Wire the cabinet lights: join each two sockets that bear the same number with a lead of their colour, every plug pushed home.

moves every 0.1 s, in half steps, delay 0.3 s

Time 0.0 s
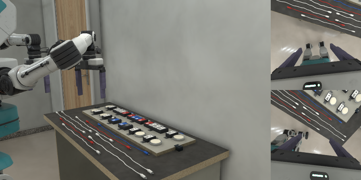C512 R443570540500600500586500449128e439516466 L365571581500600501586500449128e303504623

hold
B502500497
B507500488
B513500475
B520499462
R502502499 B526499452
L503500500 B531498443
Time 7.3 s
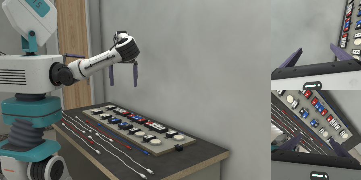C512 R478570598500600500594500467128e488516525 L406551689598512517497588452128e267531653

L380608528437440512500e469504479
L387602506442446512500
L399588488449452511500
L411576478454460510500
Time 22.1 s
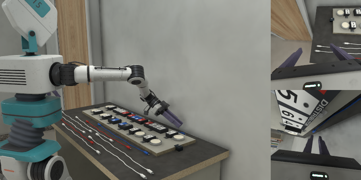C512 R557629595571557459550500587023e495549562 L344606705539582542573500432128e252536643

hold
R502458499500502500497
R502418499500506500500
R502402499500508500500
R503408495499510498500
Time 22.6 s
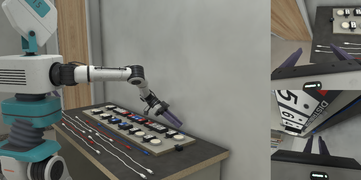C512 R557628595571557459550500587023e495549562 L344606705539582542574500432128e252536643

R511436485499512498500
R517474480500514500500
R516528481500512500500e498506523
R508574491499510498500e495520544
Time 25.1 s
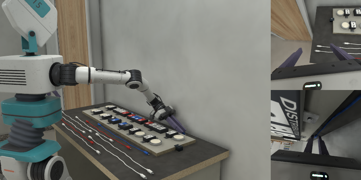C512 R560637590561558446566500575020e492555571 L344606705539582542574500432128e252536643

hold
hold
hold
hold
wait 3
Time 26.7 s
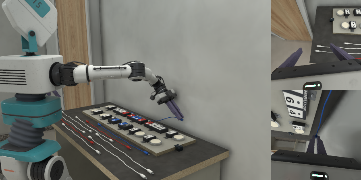C512 R556615592550575456573492568010e496544556 L344606705539582542573500432128e252536643

R429468518530514517500
R424480522530512517500
R423490523530512517500
R423498523530514517500
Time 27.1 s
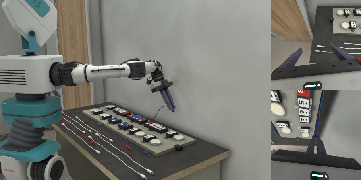C512 R543603595537588471580486558010e497540544 L344606705539582542574500432128e252536643

R423500523530514517500
R423502523530514517500
R421502524530512517500
R420502523531512518500
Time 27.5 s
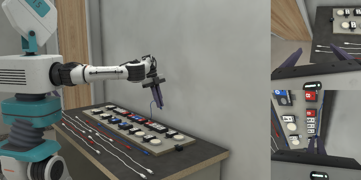C512 R527601600524597490587484546010e496541535 L344606705539582542573500432128e252536643

R421500522533512517500
R421502522531512515500
R423504523530514517500e480520454
R423508523531514518500e478522456
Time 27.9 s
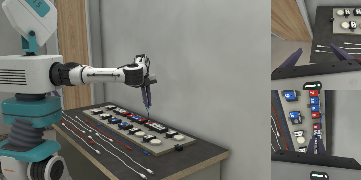C512 R509601605512599511593485534010e493544525 L344606705539582542573500432128e252536643

R423514523531512518500e475524448
R426522521531510515500
R430534520531512515500
R442550518531512515500
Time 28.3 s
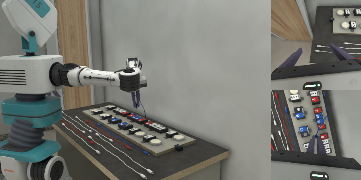C512 R492602610502595533597490521010e489548514 L344606705539582542573500432128e252536643

R456562513528512515500e467518455
R475568505519506510500
R490564501
R499546498500500500500
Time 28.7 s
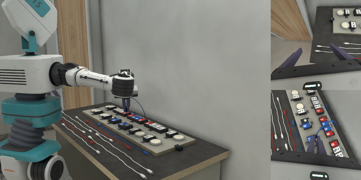C512 R478611614496584553599498510010e483551504 L344606705539582542574500432128e252535643

R502522499
R502508499
hold
hold
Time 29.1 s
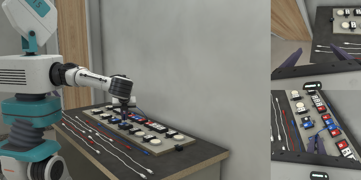C512 R476623614494581558600501509010e481552501 L344606705539582542574500432128e252536643

hold
hold
hold
hold
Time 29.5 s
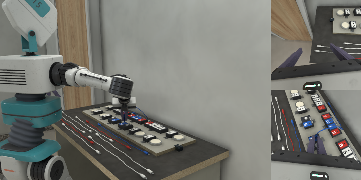C512 R476623614495581558600501508010e481552501 L344606705539582542574500432128e252536643

hold
R501506502
R501512502
R501516502
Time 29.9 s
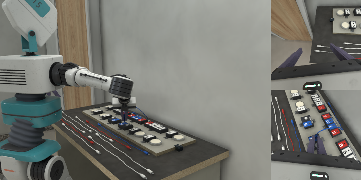C512 R476623614495581558600501508010e481552501 L344606705539582542574500432128e252536643

R500518500
R500522497
R502528496
R502534493
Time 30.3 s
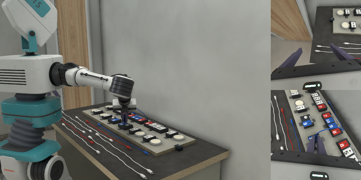C512 R476626614494581558600501509010e482552502 L344606705539582542574500432128e252536643

R502540490e511490517
R501538489
R502530490
R502516493
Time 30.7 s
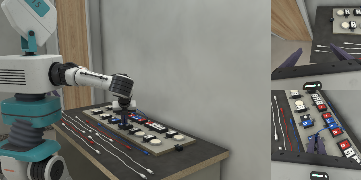C512 R476628614495579561600500509011e482551502 L343606705539582542574500432128e252535643

R500504497
R502500499
hold
hold
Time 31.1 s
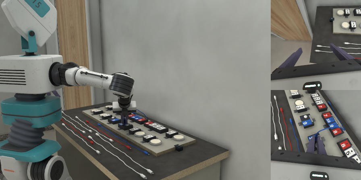C512 R476628614495580560600500509010e482550502 L343607705539582542574500432128e252536643

hold
R502500499500500500510
R502500499500500500509
hold
hold
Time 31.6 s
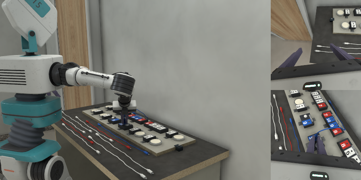C512 R476628614494581558600501509010e483550504 L344606705539582542574500432128e252536643

hold
hold
hold
hold
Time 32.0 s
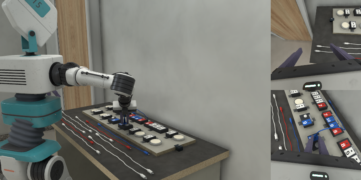C512 R476628614494581558600501509019e483550503 L344606705539582542574500432128e252536643

R502474480
R502446462498502501504
R502440459498510510500e456508448
R504448468495520519500e466512463
R506452479495524525500
R507452489493526526500
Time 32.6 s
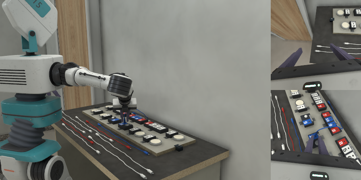C512 R477624611495581558600501508019e479550498 L344607705539582542573500432128e252536643

R508454504493526526500
R508458519493526526500
R508466535495526525500
R508476543495526525500
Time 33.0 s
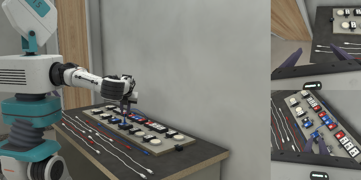C512 R478612605491582557599515493023e474552492 L344606705539582542574500432128e252535643

R509484548495524525500
R507490549495524525500
R506494550495526525500
R506496550495526525500
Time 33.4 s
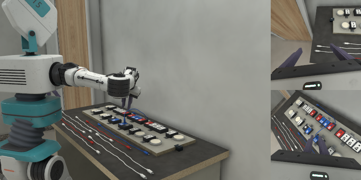C512 R479603611485582555589535471023e480550500 L344606705539582542574500432128e252535643

R507498552495526525500
R507500552495526525500
R506502550495526525500
R506500550495526525500
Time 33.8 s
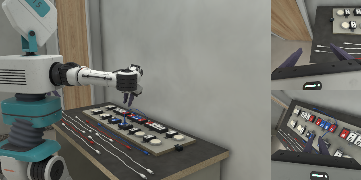C512 R481601622480581554573550453023e488547510 L344606705539582542574500432128e252535643

R506500550495526525500
R506500550495526525500
R506500550495526525500
R506500550495526525500
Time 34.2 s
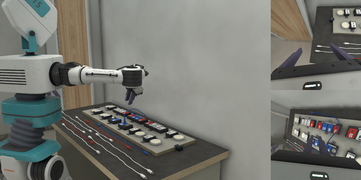C512 R482602633475579555551559438023e492545521 L344606705539582542574500432128e252535643

R506500550495526525500
R506500550495526525500
R506500550495526525500e506490545 Le499500498
R506500550495526525500
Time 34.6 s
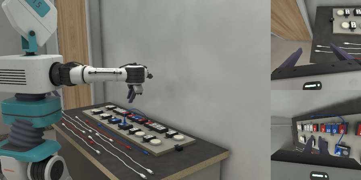C512 R483602645471577557526564428023e495544532 L344606705539582542574500432128e252535643

R507498552497526524500
R506502550495526525500
R504500551495526525500
R504502551495526525500
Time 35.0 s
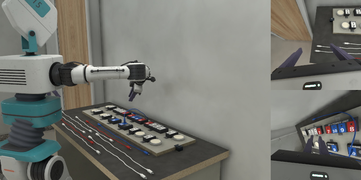C512 R484601656467573560498563422023e496542541 L344606705539582542574500432128e252535643

R506504550495526525500
R506506550495526525500
R504510549494526524500
R504512549494526524500
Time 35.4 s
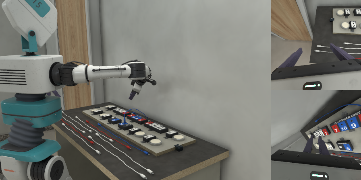C512 R485602666466570563475557422023e497542551 L344606705539582542574500432128e252535643

R506516547495526525500
R506522545495526525500e492508540
R505528543495526525500
R504532539497526524500
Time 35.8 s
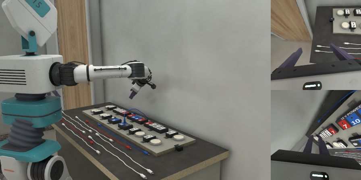C512 R486604677465566566450546427023e495544561 L344606705539582542574500432128e252535643

R504538533495526525500e491536526
R503540529495526525500e490544516
R502546522495526525500e491542511
R501548517495526525500e491540511
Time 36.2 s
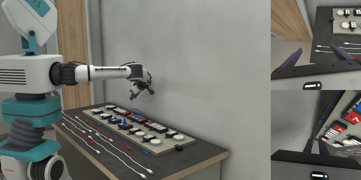C512 R487610687466562571426529439023e493547569 L344606705539582542574500432128e252535643

R503550510494526524500e491540505
R500550506495524522500e491540502
R500542503499514514500
R500528500
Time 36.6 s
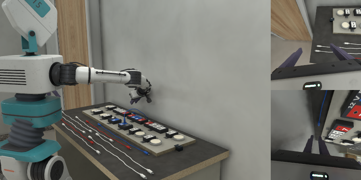C512 R488620692469559574412511454023e491557573 L344606705539582542574500432128e252536643

R500512500
R500504500
hold
hold
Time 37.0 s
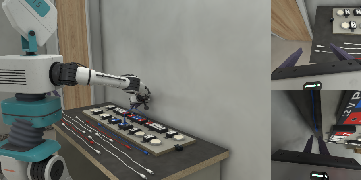C512 R488628693471557577407500464023e489563574 L344606705539582542574500432128e252535643

hold
R503514503500502500500
R505528506e489526512
R504530505e488528510
R501524502e491518508
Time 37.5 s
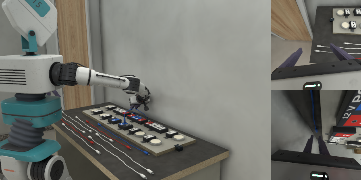C512 R488629693471557577407500464023e489564574 L344606705539582542574500432128e252535643

R500518500e494512505
R499518498e495512504
R502512499e498508504
R501504502e498506504
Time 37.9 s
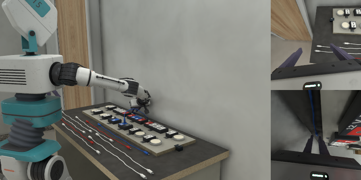C512 R489634694471557577406500465023e487568576 L344606705539582542574500432128e252535643

hold
hold
hold
R499500498498500501477
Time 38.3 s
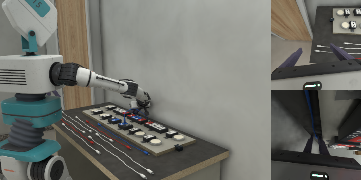C512 R489637694471557577406500465023e486570576 L344606705539582542574500432128e252535643

hold
R500500500
hold
hold
hold
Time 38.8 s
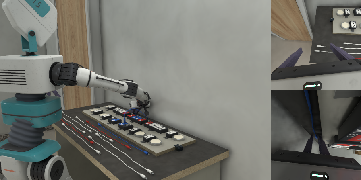C512 R488637694471557576406499465023e486570576 L344606705539582542574500432128e252535643

hold
hold
R500472500498496494500
R500444500494492490500
R502438499490488482500
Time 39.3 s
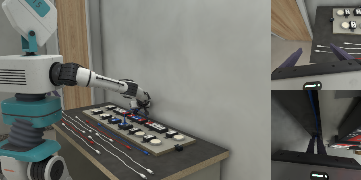C512 R488637694471557576406499465011e486570576 L344606705539582542574500432128e252535643

R499448496486482478500
R500452494484480474500
R501454492484480472500
R501454489484480472500
